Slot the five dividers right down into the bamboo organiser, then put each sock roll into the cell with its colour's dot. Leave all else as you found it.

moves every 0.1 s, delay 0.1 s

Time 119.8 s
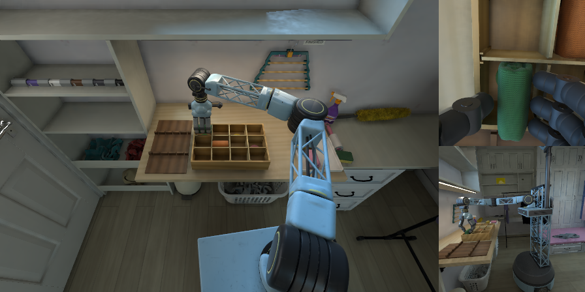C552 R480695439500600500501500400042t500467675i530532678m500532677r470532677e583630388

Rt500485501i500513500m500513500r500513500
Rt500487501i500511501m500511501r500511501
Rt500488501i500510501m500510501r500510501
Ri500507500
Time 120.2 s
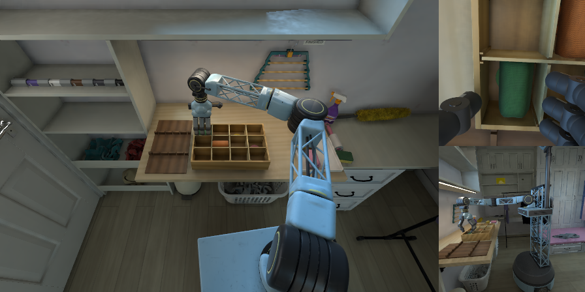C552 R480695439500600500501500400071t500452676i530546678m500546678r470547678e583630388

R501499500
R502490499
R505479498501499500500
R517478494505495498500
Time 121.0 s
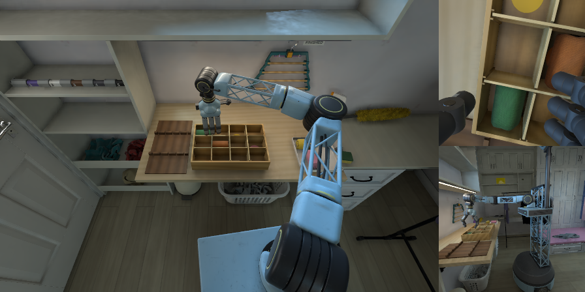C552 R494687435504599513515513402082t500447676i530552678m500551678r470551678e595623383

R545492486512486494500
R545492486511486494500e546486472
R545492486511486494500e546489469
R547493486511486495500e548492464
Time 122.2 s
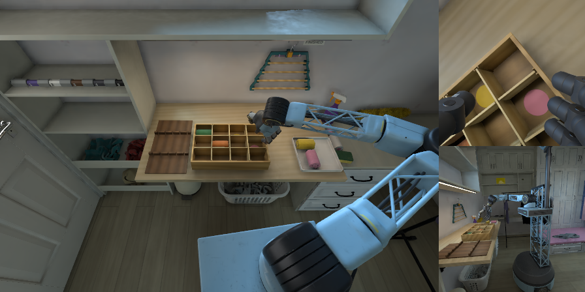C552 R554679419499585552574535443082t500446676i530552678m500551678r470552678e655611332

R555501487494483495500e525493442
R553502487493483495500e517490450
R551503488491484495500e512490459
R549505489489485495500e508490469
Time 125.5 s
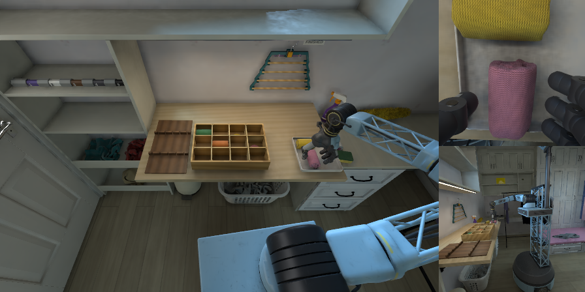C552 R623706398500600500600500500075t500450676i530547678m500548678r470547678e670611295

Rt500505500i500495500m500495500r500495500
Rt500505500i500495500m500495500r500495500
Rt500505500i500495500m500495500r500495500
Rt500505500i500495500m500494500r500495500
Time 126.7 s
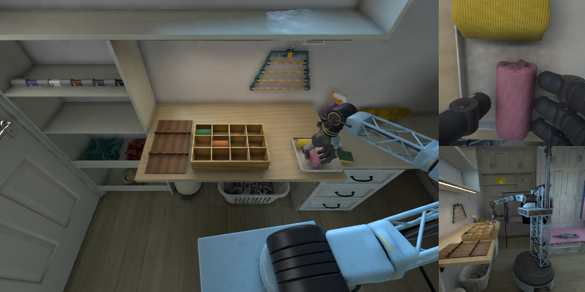C552 R623705398500600500600500500047t500465674i530535677m500535678r470535677e670611295

R499461499t500528491i500482496m500482496r500482496e498479495
R498453500500501500500e496474497
R493451502502504500500t500527491i500483496m500483496r500483496e496474495
R486457503506508501500e497479491
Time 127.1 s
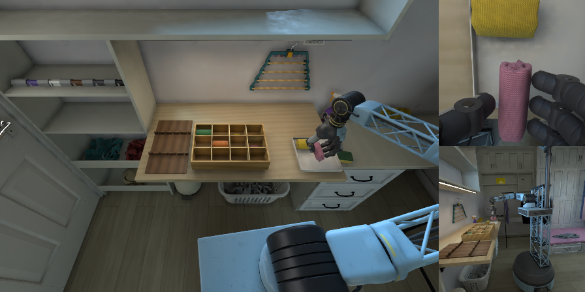C552 R622689398501600501600499499036t500470674i530529677m500529677r470529677e669603293

R480472504509512502500t500526491i500484496m500484496r500484496e500488488
R476487505511515502500e501497491
R474497506512516502500
R474498506512515502500
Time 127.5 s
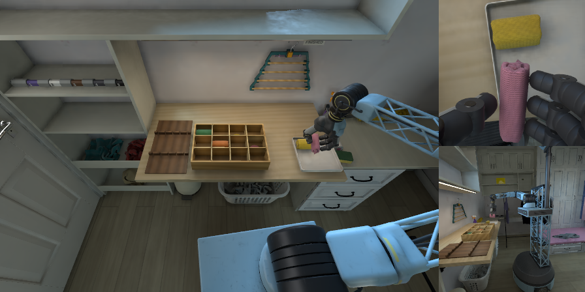C552 R614679400500599515598503481032t500471674i530527677m500527677r470527677e669597290

R474497506512515503500
R474497506512516503500e500502500
R473498506511516502500e500503505
R472498506510517502500e498503513
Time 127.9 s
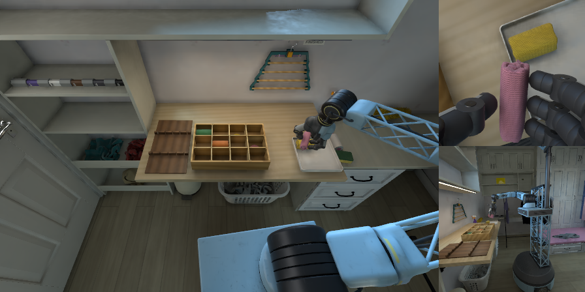C552 R603677403502595531591511460032t500472674i530527677m500527677r470527677e669597289

R470499507509518503500
R470499508507518503500
R469500509504518503500
R469500509502519504500e489500539
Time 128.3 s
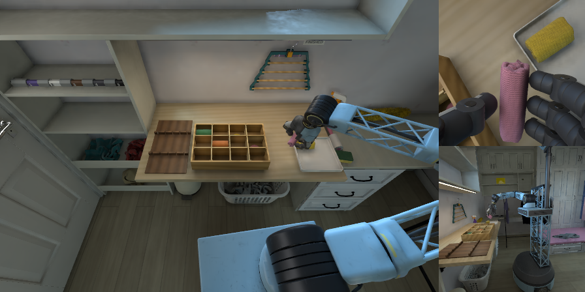C552 R591677406508591540578520440032t500472674i530527677m500527677r470527677e667597296

R469502509500519505500e486503543
R469502509498519505500e484502545
R470503510496518505500e482502545
R471503510494517505500
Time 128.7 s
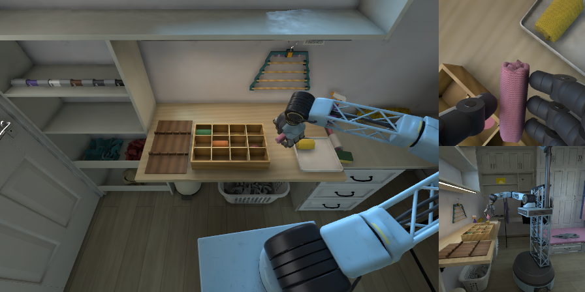C552 R578678410512592537557524421032t500472674i530527677m500527677r470527677e662598314

R473504509492517506500
R473504509491516507500
R474504509490516507500
R475504509490515507500e483511531
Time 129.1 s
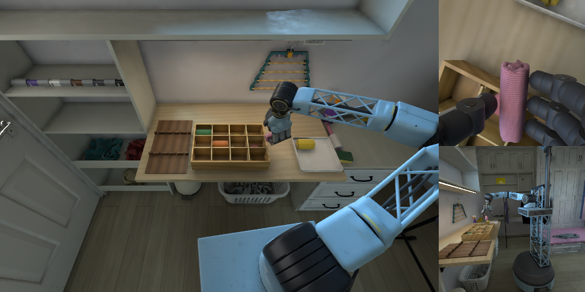C552 R566680414511597523534518408032t500472674i530527677m500527677r470527677e654598330

R475505509490515507500e484514529
R475505509491515507500e485515526
R477504508491514507500e485511523
R480504507492512506500e487510519
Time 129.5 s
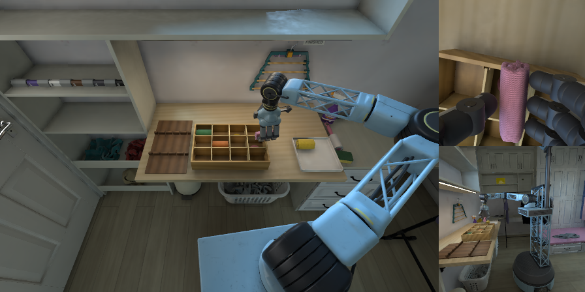C552 R556682417505600507512506401032t500472674i530527677m500527677r470527677e646603343

R487508505495508504500
R494512502498505502500
R498508501
hold
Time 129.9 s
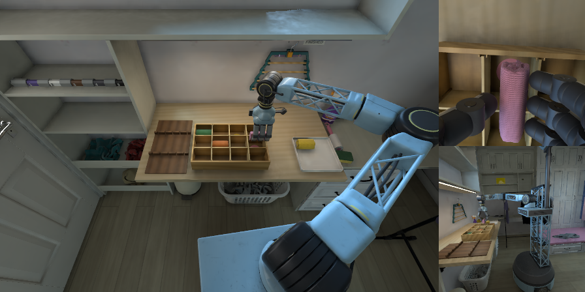C552 R551686418500600500500500400032t500472674i530527677m500527677r470527677e642607348

R500500500
hold
hold
R499502500
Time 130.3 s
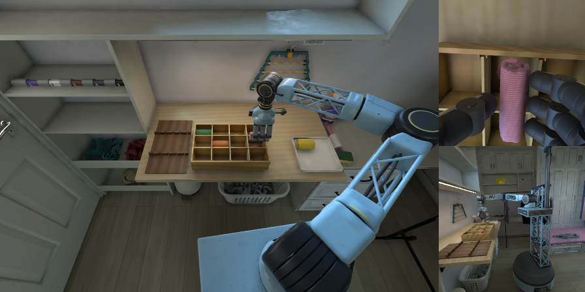C552 R551686418500600500500500400032t500472674i530527677m500527677r470527677e642608348

R499504501
R499506501
R500506501
R500506500
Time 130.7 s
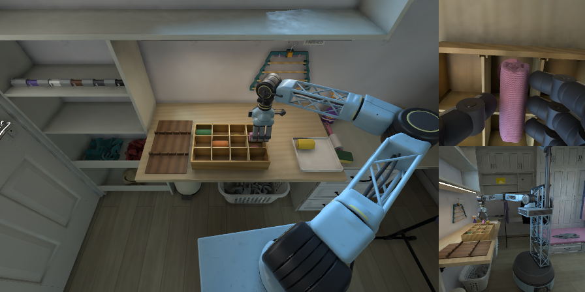C552 R551688419500600500501500400032t500472674i530527677m500527677r470527677e642608349

R500506500
R500506500
R500505500
R500505500
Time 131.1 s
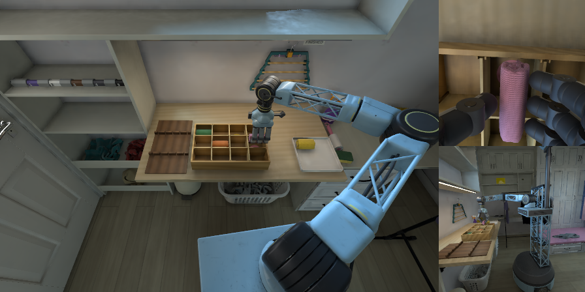C552 R551691419500600500501500400032t500472674i530527677m500527677r470527677e642609349

R500506500
R500506500e501507500
R500506500
R500505500
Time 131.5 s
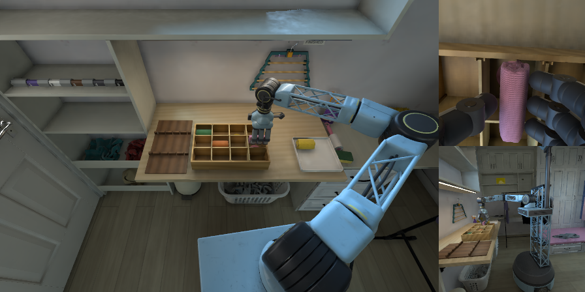C552 R551693419500600500501500400032t500472674i530527677m500527677r470527677e642611349

R500504500
hold
hold
hold
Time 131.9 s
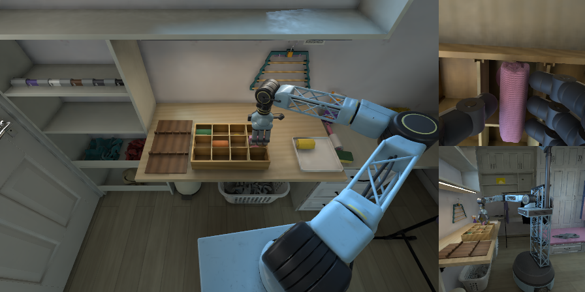C552 R551694419500600500501500400032t500472674i530527677m500527677r470527677e642612349

Rt500516495i500490497m500490497r500490497
R500501500t500504499i500498499m500498499r500498499
Rt500499500i500501500m500501500r500501500
R500501500
R500501500i500501500m500501500r500501500
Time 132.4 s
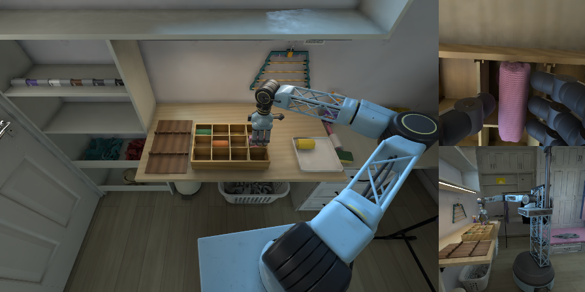C552 R551694419500600500501500400037t500469675i530529677m500529678r470529677e642612349

Rt500501499
Rt500498499i500503500m500503500r500503500
Rt500493500i500508500m500508500r500508500
Rt500488500i500513500m500513500r500513500
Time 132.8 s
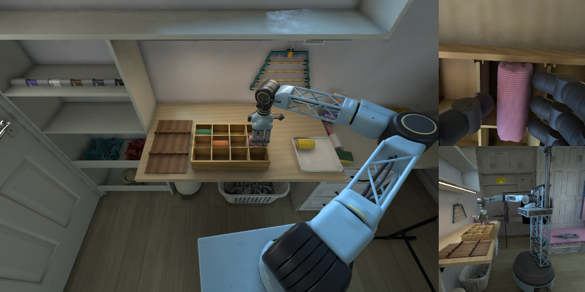C552 R551695419500600500501500400042t500466675i530532677m500532678r470532677e642612349

Rt500486501i500513500m500513500r500513500
Rt500487501i500511500m500511500r500511500
Rt500489501i500510501m500510500r500510501
hold
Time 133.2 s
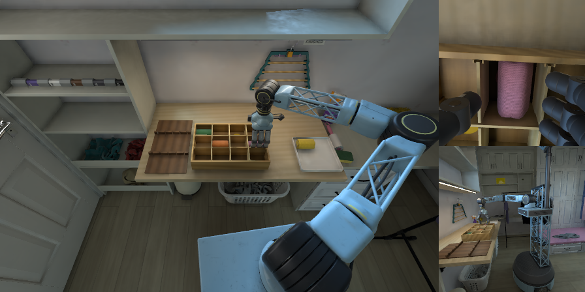C552 R551695419500600500501500400071t500452676i530546678m500546678r470546678e642612349

hold
R501492500r500501500
R504480499502501500500
R515475499507501499500
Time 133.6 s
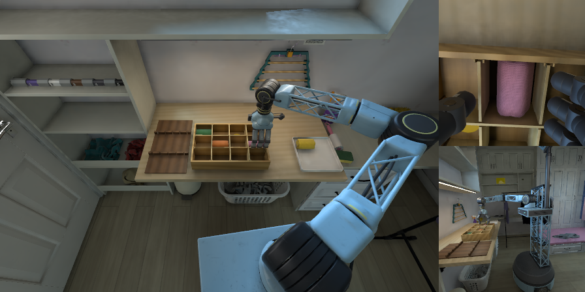C552 R551693419500600500501500400081t500447676i530551678m500551678r470551678e642612349

R529479499512501497500e522485469
R539484499516501497500e528490459
R544485499518501496500e530490452
R547484500518501496500e529492449
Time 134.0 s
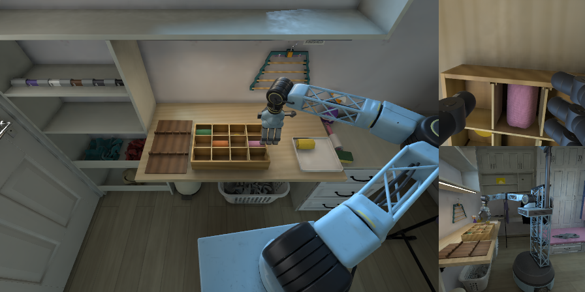C552 R564685419504598519499519402081t500447676i530551678m500551678r470551678e650606338

R549485501517502497500e528498447
R552490502512502498500e524500450
R555495501505502499500e519502456
R555500503497502501500e513503468
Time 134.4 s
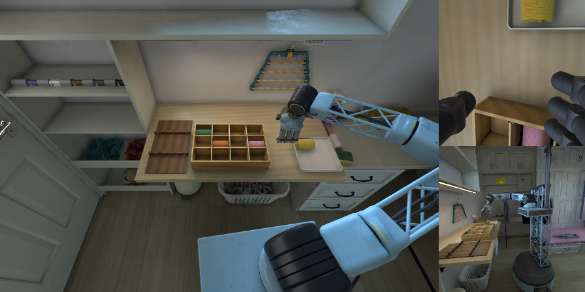C552 R585679420508592538498538408081t500447676i530551678m500551678r470551678e662604317

R555504504491502503500e507504481
R552508506486502503500e502502495
R548510505483502504500e498504507
R542510505482501504500e496502513
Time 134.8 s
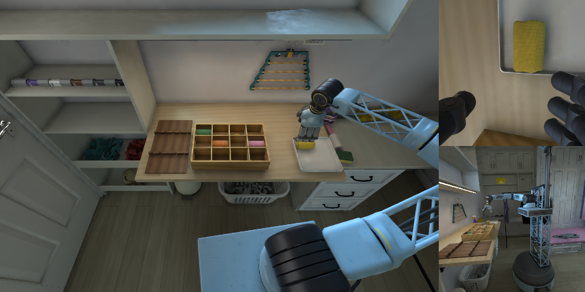C552 R607681422505597524494524403081t500447676i530551678m500551678r470551678e666605307

R537509504484501503500e495504516
R529507504488501502500
R520505503491501501500
R511503501495501500500
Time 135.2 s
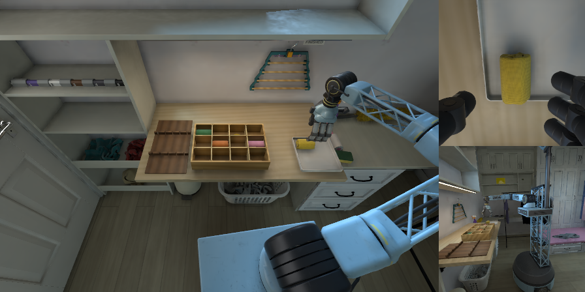C552 R621685423500600503493503400081t500447676i530551678m500551678r470551678e664608313

R504501500498500500500
hold
hold
R496508500500499499500t500501500i500499500m500499500
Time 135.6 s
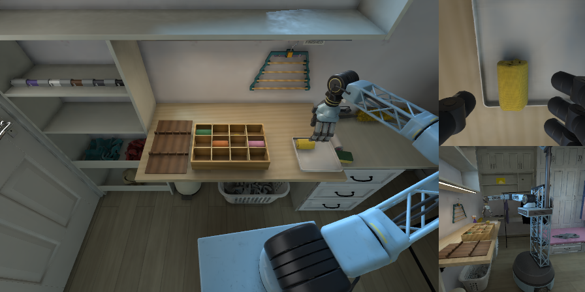C552 R623686423500600500492500400081t500447676i530551678m500551678r470551678e663608315

R492518499500497499500i500500499
R490527499500495500500t500505500i500497500m500497500r500497500
R490532499500495500500t500501500i500499500m500499500r500499500
R494531499501496500500t500503500i500498500m500498500r500498500e501520503
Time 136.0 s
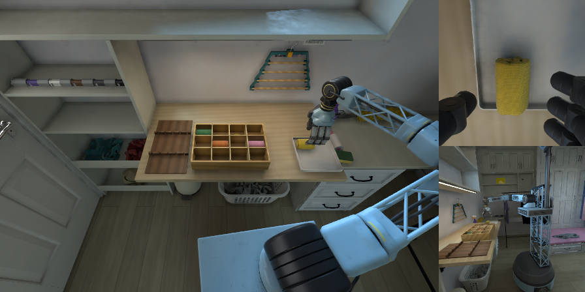C552 R620694422500600500497500400078t500449676i530550678m500550678r470550678e663610316

R497527500t500500499
R500521500t500500499
R500516500500500500500t500499500
R499509500
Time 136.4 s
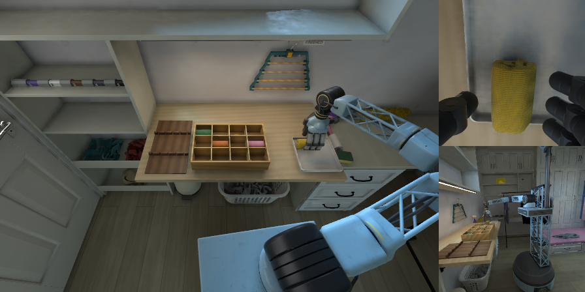C552 R619705422500600500500500400076t500450675i530549678m500549678r470549678e663617317

R500503500
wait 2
Rt500504500i500496500m500496500r500497500
Rt500505500i500495500m500495500r500495500
Rt500505500i500495500m500495500
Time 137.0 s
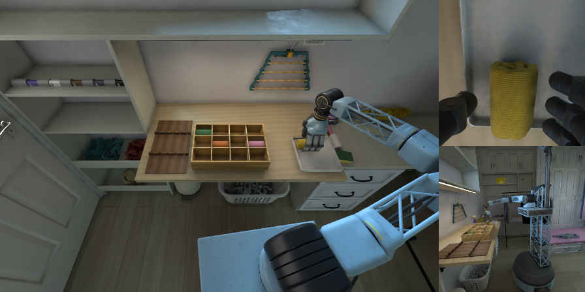C552 R619706422500600500500500400076t500449676i530548678m500548678r470549678e663618317

Rt500505500i500495500m500495500r500495500
Rt500505500i500495500m500495500r500495500
Rt500505500i500495500m500495500r500495500
Rt500505500i500495500m500495500r500494500
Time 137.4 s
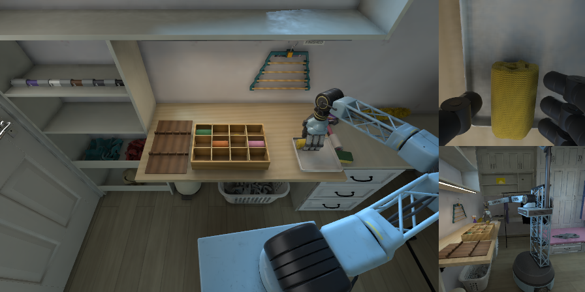C552 R619706422500600500500500400064t500455676i530542678m500542678r470543679e663618317

Rt500501500i500495500m500495500r500494500
Rt500505499i500498500m500498500r500497499
Rt500519496i500493499m500493499r500492498
Rt500531492i500487497m500487497r500487497
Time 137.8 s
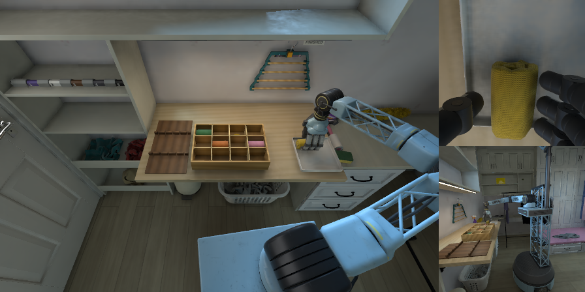C552 R619706422500600500500500400059t500456676i530538678m500538678r470538679e663618317

Rt500532490i500484496m500484496r500484496
R499494500t500531490i500481496m500481496r500481496
R499483500i500480496m500480496r500480496
R500469499t500528491i500481496m500481496r500481496e500486497
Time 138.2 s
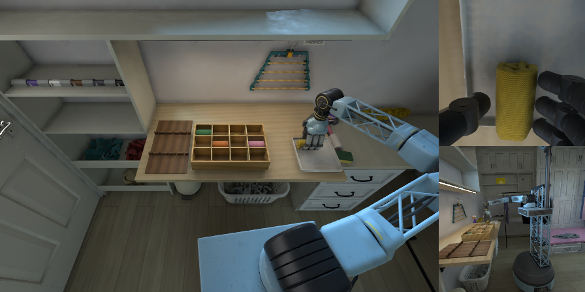C552 R619706422500600500500500400048t500465674i530536678m500536678r470536678e663618317

R500457499t500528491i500482496m500482496r500482496
R495452500502500500500t500528491i500483496m500483496r500483496
R485452502506500499500t500527490i500483495m500483495r500483495e499476494
R475463503510500498500
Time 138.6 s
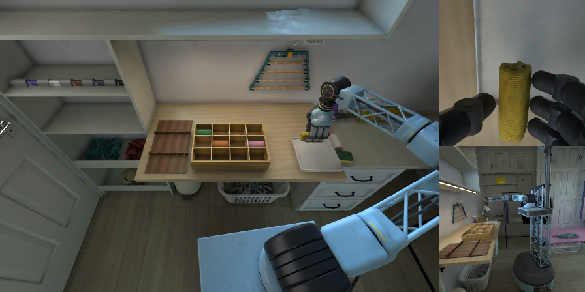C552 R618689422500600502500502400036t500470674i530529677m500530677r470530677e663609315

R466479504515500498500
R460492505518500498500
R458497505519500498500e504503492
R456497506519499498500e503507497
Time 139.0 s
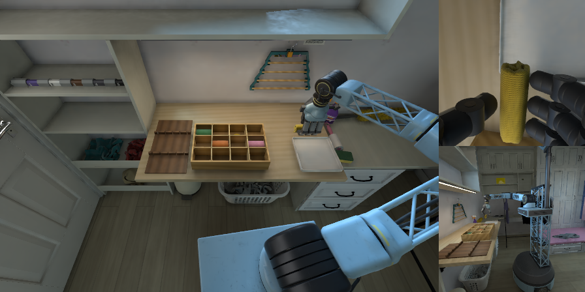C552 R606679425504598521500521402033t500472674i530527677m500528677r470528677e664604312

R452498506519499498500e499508506
R449498507517500498500e495507516
R446499509513500499500e490506527
R445501510507500500500e484504538
